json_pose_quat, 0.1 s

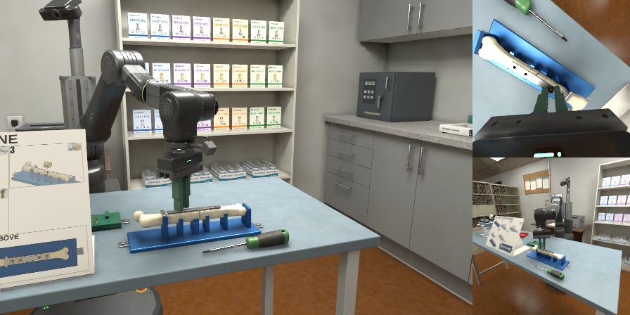R 708 229 935, 0 0 -100, 61 -79 0, 12. Base. Camera 1522 51 1227, -91 35 -21, 36 93 1
{"arm": {"position": [0.708, 0.229, 0.935], "rotation": [0.001, 0.947, 0.320, -0.002], "gripper": 0.012}, "base": [0.000, 0.000, 0.000]}

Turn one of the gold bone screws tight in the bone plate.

{"arm": {"position": [0.707, 0.229, 0.935], "rotation": [-0.001, 0.914, 0.406, 0.001]}}
